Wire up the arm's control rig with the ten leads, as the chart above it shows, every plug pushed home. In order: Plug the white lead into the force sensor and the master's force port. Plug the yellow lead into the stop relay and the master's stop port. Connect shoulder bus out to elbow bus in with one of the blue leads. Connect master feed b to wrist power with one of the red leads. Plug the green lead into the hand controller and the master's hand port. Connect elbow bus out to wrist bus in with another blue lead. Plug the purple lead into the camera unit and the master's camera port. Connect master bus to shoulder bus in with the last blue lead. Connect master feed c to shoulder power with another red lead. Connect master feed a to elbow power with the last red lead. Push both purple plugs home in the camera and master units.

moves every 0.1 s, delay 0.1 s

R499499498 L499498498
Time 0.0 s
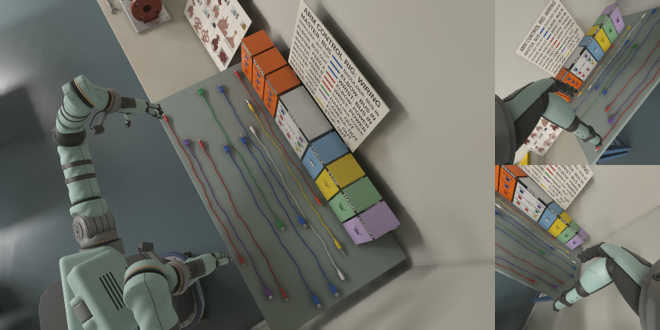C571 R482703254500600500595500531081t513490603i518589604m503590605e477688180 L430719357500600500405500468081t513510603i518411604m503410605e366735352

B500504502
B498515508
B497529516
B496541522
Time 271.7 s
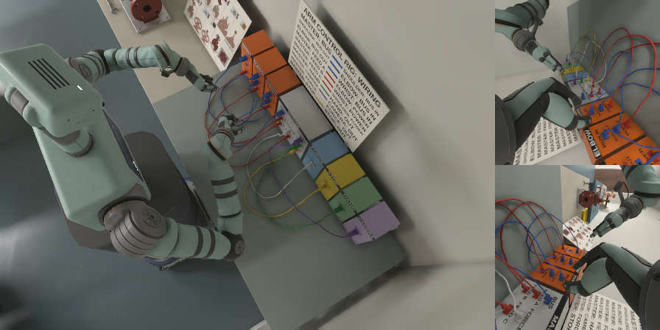C571 R499754371565566538450500586016t513519604i513559605m505537563e494752270 L476754411563567538449500586016t513481605i513440606m505463563e373750430

hold
hold
L499498499
L500498499
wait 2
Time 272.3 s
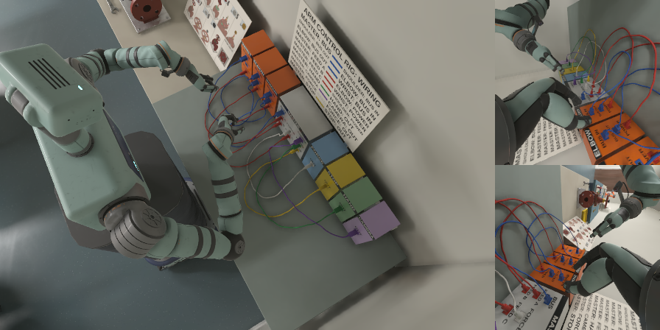C571 R499754371565566538450500586016t513519604i513559605m505537563e494752270 L476754411563567538449500586016t513481605i513440606m505463563e373750430

hold
B501496500
B505484500
L501498497 B510470500
B513460499
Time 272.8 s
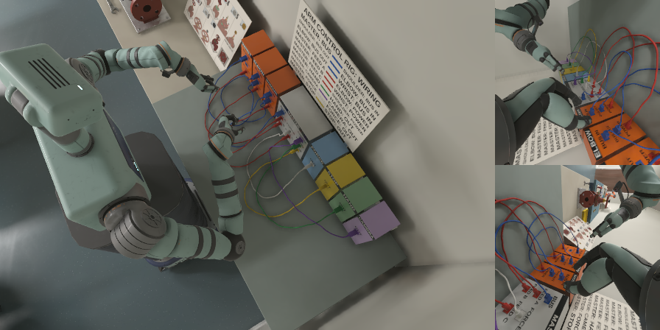C571 R500753370566565538450501586016t513519604i513559605m505537563e496752267 L477754411564567537449501586016t513481605i513440606m505463563e375750428

B513456499
L503498496500500501500 B512460499
B508472500
L492499506 B504487500
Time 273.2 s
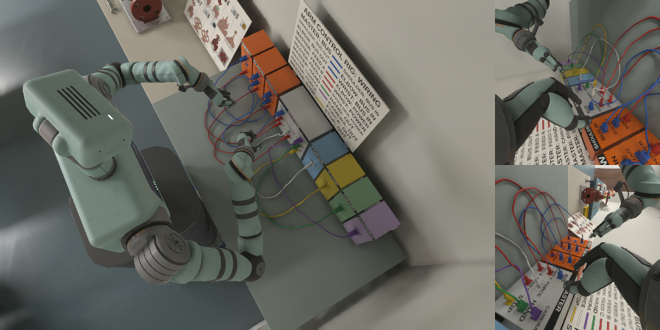C571 R517754354565566538450499587016t513519604i513559605m505537563e509752254 L494753395563568538449499586016t513481605i513440606m505463563e390750415

hold
hold
hold
hold
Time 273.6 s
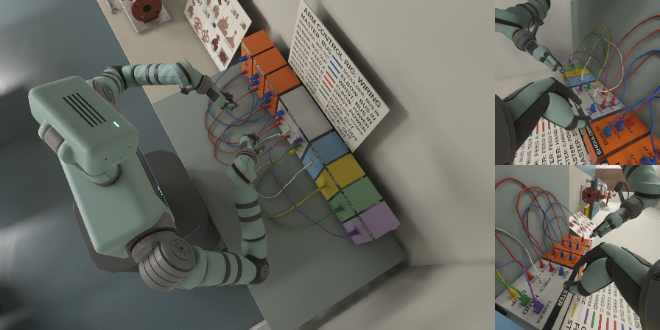C571 R516753355566565538450501586016t513519604i513559605m505537563e512752253 L493754395563568537449500586016t513481605i513440606m505463563e391749413

hold
hold
hold
hold
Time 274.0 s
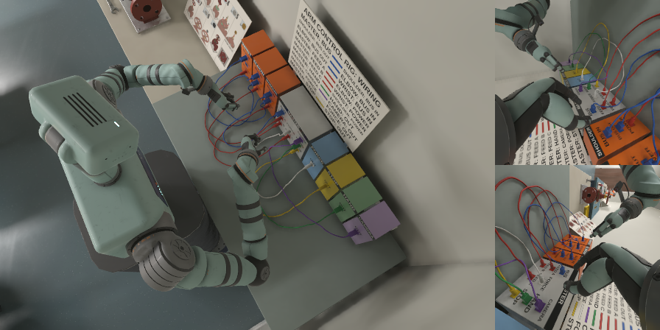C571 R518754353565566538450500587016t513519604i513559605m505537563e512752252 L495754393563568537449500586016t513481605i513440606m505463563e392750413

hold
R506500489499500500500 L503500494501500501500
R514502477498500500500 L509502486501500502500
R521503466497500501500 L514504478501500503500
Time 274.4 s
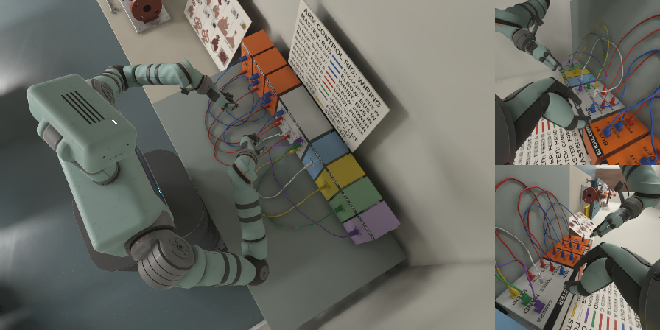C571 R518754352566566537450501587016t513519604i513559605m505537563e512751250 L495754393563568538449499586016t513481605i513440606m505463563e393750413

R524504459497500501500 L516505474502501503500
R526504457496500501500 L516505474502501503500e529509490
R525505457496500501500 L515505475502500504500e530509488
R525505457496500501500 L515505475502500504500e530506488
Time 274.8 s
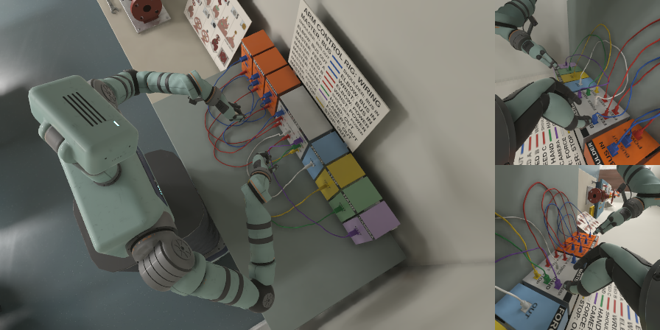C571 R530757333564569534450505586016t513519604i513559605m505537563e514741227 L503757382559570539450494586016t513481605i513440606m505463563e407754409

R526504458496501501500e495475461 L515505475502501503500e529505487
R526504458496501501500e493474464 L515506475502501502500e526506485
R526505457496500500500e492472466 L515506475e523507484
R525505458e490472469 L515505475500500498500e517508482
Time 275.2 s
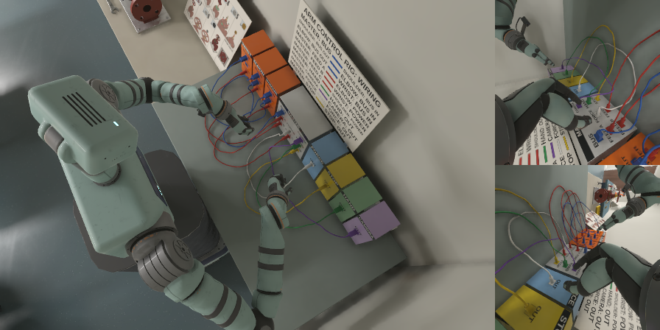C571 R541759317564571530450509586016t513519604i513559605m505537563e512732214 L509760373556572541451490586016t513481605i513440606m505463563e416756404

R525505458e487474472 L515506475499500496500e511509480
R525505457501500499500e485476474 L514506476498501494500e508509480
R525505457503501499500e483481477 L514506476498501493500
R525505458505501498500e482491482 L515506477498500493500
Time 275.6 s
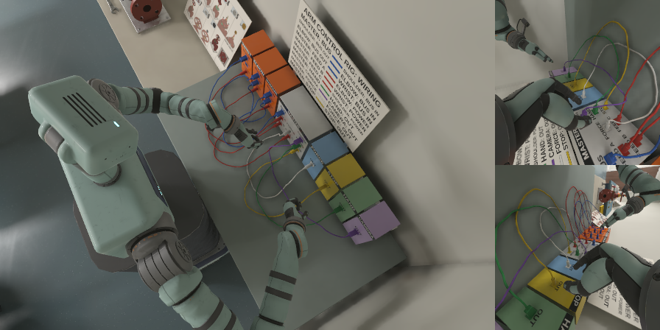C571 R554762295564571530450509586016t513519604i513559605m505537563e505719198 L517764360561569540451494587016t513481605i513440606m505463563e423761394

R526505457505500498500e480502486 L516506480498500494500
R526505457505500498500 L518507487499500496500
R525506459505500498500 L521507495499500497500
R525509468504500498500 L523506502
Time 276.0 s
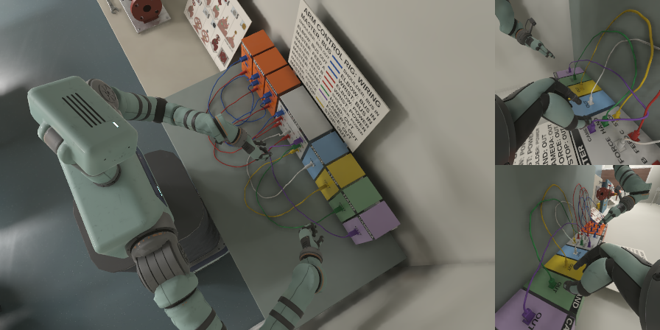C571 R565764279565568535450504587016t513519604i513559605m505537563e498720194 L525766353565565539450498587016t513481605i513440606m505463563e426762388

R526512479503500498500 L523506507
R526518496 L520504509
R526522512 L516502510
R523521518 L513501509
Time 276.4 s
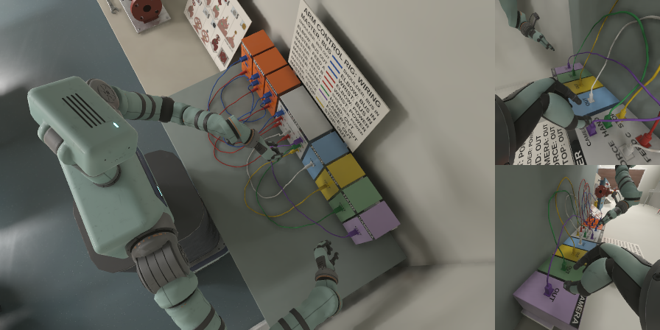C571 R578772270566564538450500587016t513519604i513559605m505537563e501732202 L536770355566565538450500587016t513481605i513440606m505463563e434758389

R520517518500500500500 L512500508
R518514515 L511500508
R516512512 L511500507
R512508511 L509499506
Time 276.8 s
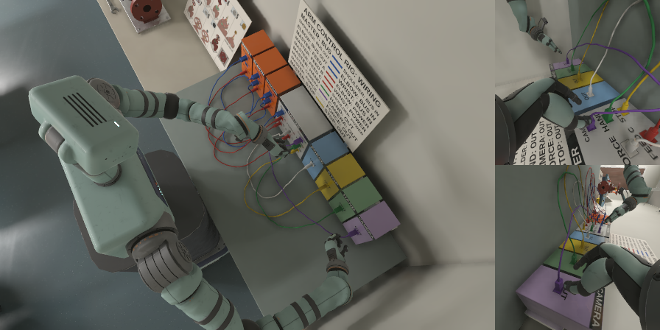C571 R588780276566564539450499587016t513519604i513559605m505537563e507738213 L542771359566565538450500587016t513481605i513440606m505463563e438756390

R509505509 L506499505
R504502505 L502499503
L500498501
hold
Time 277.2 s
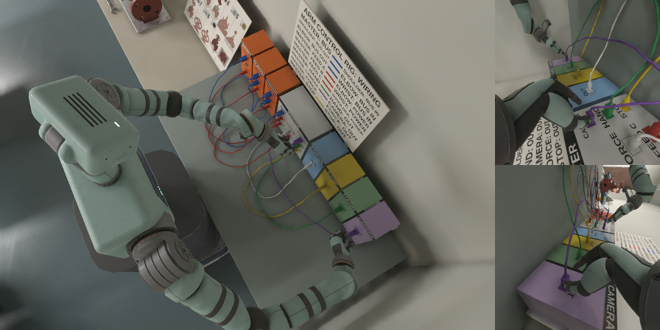C571 R592783279566564539450499587016t513519604i513559605m505537563e510739217 L545771360566565538450500587016t513481605i513440606m505463563e439755391

hold
hold
hold
L498499501
L498499502
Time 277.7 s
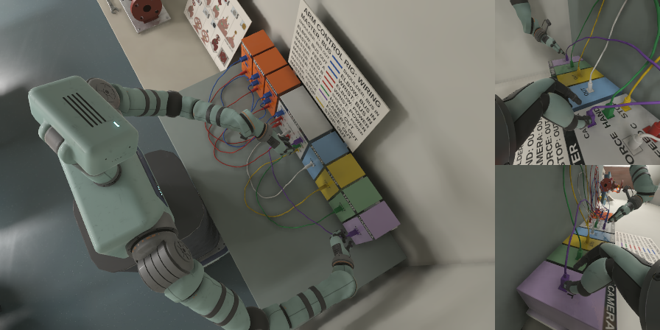C571 R592783279566564538450500587016t513519604i513559605m505537563e510739217 L545771360566565538450500587016t513481605i513440606m505463563e439755391

hold
hold
hold
R503500503 L503501502
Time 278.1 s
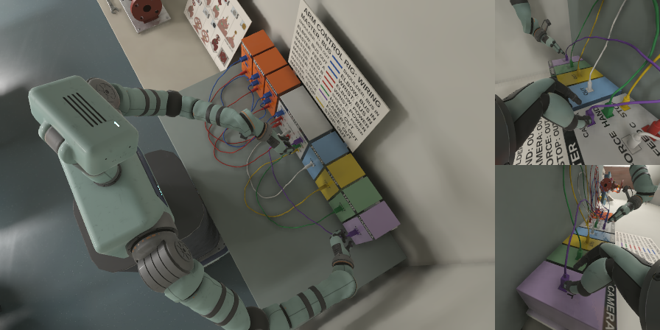C571 R592783279566564538450500587016t513519604i513559605m505537563e510739217 L545771361566565538450500587016t513481605i513440606m505463563e439754391

R506502505 L507503504
R508504506 L508504505
R508504506 L508505505
R507504506 L508504505
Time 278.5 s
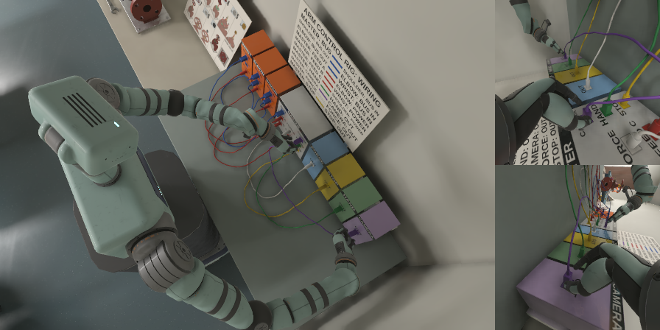C571 R595785281566564539450499587016t513519604i513559605m505537563e512740221 L548773362566565538450500587016t513481605i513440606m505463563e441753391

R506503505 L507503504
R503500503 L503501503
hold
hold
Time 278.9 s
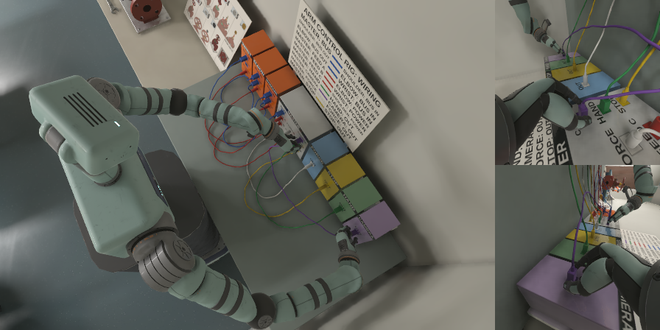C571 R598786283566564539450499587016t513519604i513559605m505537563e514740226 L551775364566565538450500587016t513481605i513440606m505463563e443752391

Rt500502500i499498500 Lt500497500i500504500
Rt500504500i499496500 Lt500495500i500506500
Ri500496500 L499499500t500495500i500506500
R499498501t500503500i500496500 Lt500495500i500506500
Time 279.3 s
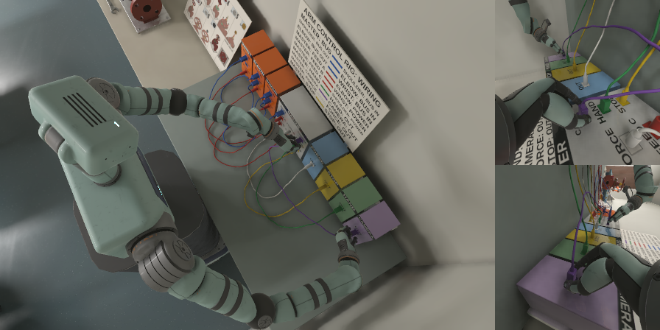C571 R597786283566564538450500587012t513522604i513556605m505537563e514740226 L551775364566565538450500587010t513477605i513445606m505463563e443752391

Rt500503500i500495500 Lt500496500i500507500
Rt500503500 Li500507500
Rt500503500i501495500 Lt500498499i500503499
Rt500503500i501495500 Lt500494498i501506497m500500499
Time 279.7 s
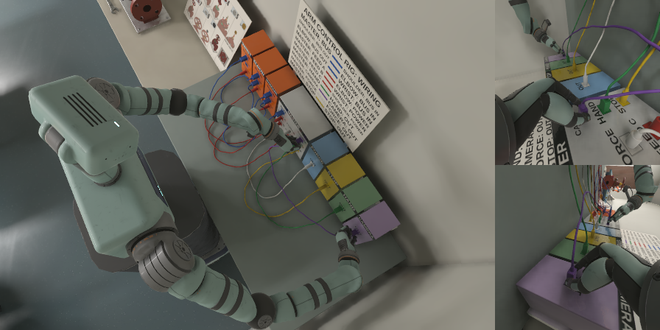C571 R597786283566564538450500587007t513525604i513552606m505537563e514740226 L551775364566565538450500587007t513476605i513449607m505463563e443752391

Ri500496499m500500499 Lt501489497i502510496m500500497
Rt501506498i501493497m500500497 Lt501488497i502511496
Rt501510497i502490496 Lm500500497
R499498499m500500497 Lm500500497
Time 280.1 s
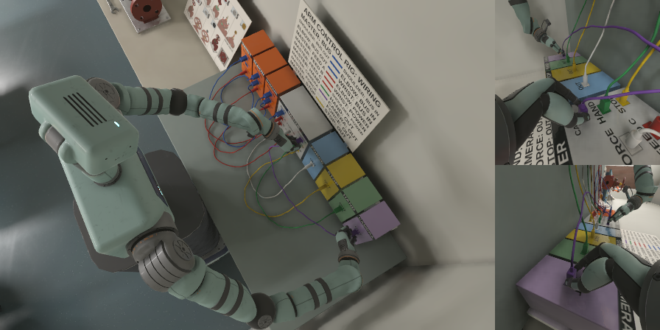C571 R598786283566564538450500587006t513525604i513551605m505537561e514740226 L551775364566565538450500587005t513474604i513450605m505463560e443752391

R499497498t501511497i501490497m500500497 Li502511496
R499497499 Lm500500497
Rm500500497
hold
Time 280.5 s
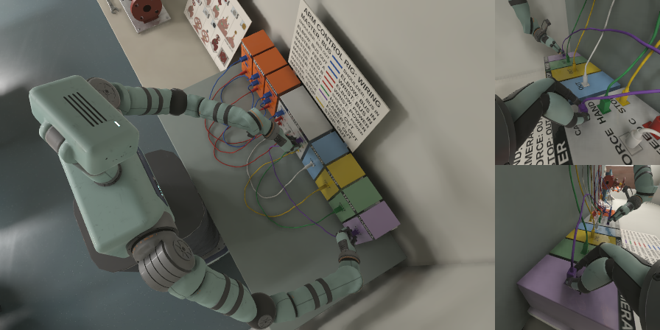C571 R598786282566564539450500587005t513526604i513551605m505537558e514740226 L551775364566565538450500587006t513474605i514450605m505463557e443752391

Lm500500498
Rm500500498
hold
L498498500m500500498
Rm500500498
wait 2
R500498501499500499500t502518494i503482493 L499498501501501500500t502480493i502519493
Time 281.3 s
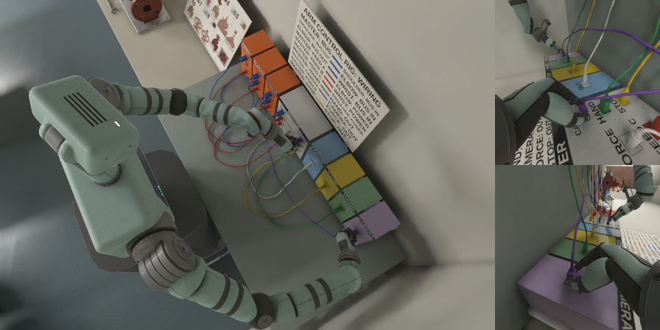C571 R598786282566564539450500587005t513526604i513551605m505537554e514740226 L551775364566565538450500587006t513475605i514450605m505463553e443752391

R502498502498499499500t504528487i506472485 L500498502502502500500t504470486i505528485
R503498502498498499500t505531484i507469482 L502498503502502501500t504467483i507531482
R504499503498498498500t504531484i507469482 L503498504502502501500t504467483i507532481
R505499504498498498500 L503499505502502501500
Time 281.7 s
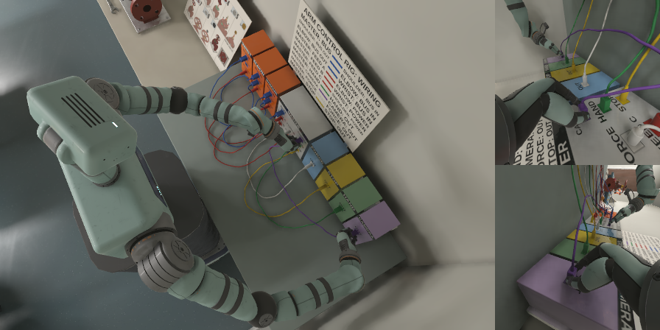C571 R598786283566564539448502585003t514528604i513551605m505537553e516739227 L552774364567564538453497588004t514473604i513450605m505463553e444750392

R505499504498499499500 L504499505502501501500
Rt502530485m500501499 L505500504501501501500i507533481
R504499504499500500500
R505500503 L503500505
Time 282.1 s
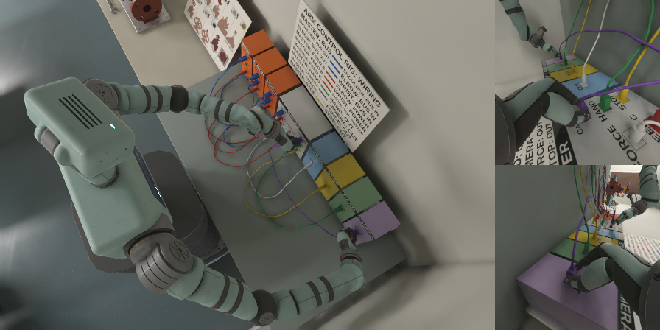C571 R598786283566564538447505584004t515528604i513550605m505538553e517739228 L552774364567564538455495589004t516473604i513450605m505463553e446748393

R506500502 L503500506
R505499503
L504500505t501469484
hold
R504499503 L503500504500499500500
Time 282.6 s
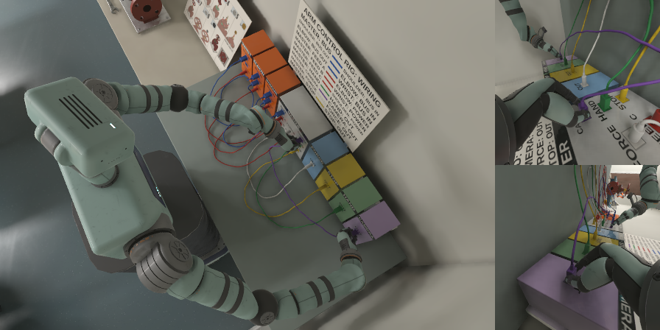C571 R599786283566565538446505584004t515528604i513551605m505538553e517739229 L552774364567564537455495589003t516472604i513450606m505463553e446748393

R501499502503503501500 L501500501498497498500
R499498500505505502500t500530485e495502492 L499499499496495497500
R498498500 L498498498496496498500
R497498500 L498498499
